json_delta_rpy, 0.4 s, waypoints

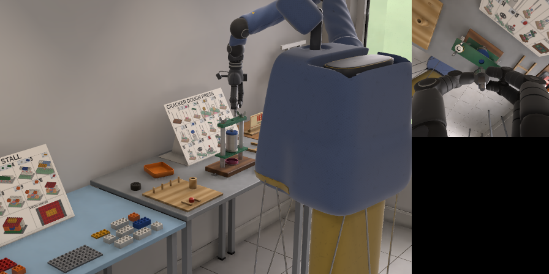R 637 -199 1025, -1 0 -100, 61 -79 -1, 18, tips 0 -22 158, 15 20 160, -15 19 160. Base. Camera -1339 1729 1815, 71 -63 -32, -66 -75 0

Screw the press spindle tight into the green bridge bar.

{"arm": {"position": {"x": 5.8, "y": 4.9, "z": -5.4}, "rotation": {"roll": -0.7, "pitch": 0.0, "yaw": 0.0}, "grip": 0.02, "thumb": {"thumb_x": 0.0, "thumb_y": 7.7, "thumb_z": -3.5}, "index": {"index_x": 0.0, "index_y": -8.5, "index_z": -4.1}, "middle": {"middle_x": 0.0, "middle_y": -7.8, "middle_z": -3.3}}, "base": {"forward": 0.0, "left": 0.1, "turn_left": 0.0}}
